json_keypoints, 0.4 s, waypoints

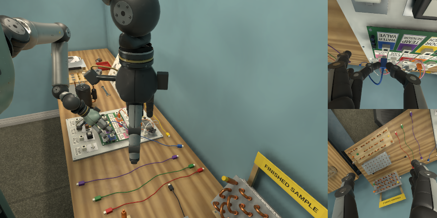R 540 -147 522, 0 0 -100, 0 100 0, 126, tips 0 -75 145, 23 74 147, 0 74 147, -23 74 147. L 327 424 95, 61 21 -77, -38 92 -5, 9, tips 0 17 144, 23 -78 145, 0 -10 146, -23 -78 145. Base. Camera 574 -517 807, 4 85 -53, 100 -2 5
{"right": {"points": [539.9, -146.4, 642.3, 539.7, -219.6, 522.4, 539.8, -73.5, 522.2], "thumb": [0.0, -75.3, 145.1], "index": [23.0, 73.6, 146.7], "middle": [0.0, 73.6, 146.7], "ring": [-23.0, 73.6, 146.7]}, "left": {"points": [254.3, 399.4, 186.8, 321.7, 437.6, 94.0, 332.9, 410.5, 95.6], "thumb": [0.0, 16.8, 144.3], "index": [23.0, -77.8, 145.3], "middle": [0.0, -10.2, 145.6], "ring": [-23.0, -77.6, 145.0]}, "base": [0.0, 0.0, 0.000]}

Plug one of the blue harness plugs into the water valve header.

{"right": {"points": [540.3, -146.6, 642.1, 539.9, -219.7, 522.2, 540.0, -73.6, 522.1]}, "left": {"points": [268.2, 408.8, 176.9, 325.9, 436.8, 74.9, 333.6, 417.9, 76.2], "thumb": [0.0, -11.1, 130.3], "index": [23.0, -77.7, 145.4], "middle": [0.0, 28.8, 118.6], "ring": [-23.0, -77.7, 144.9]}}
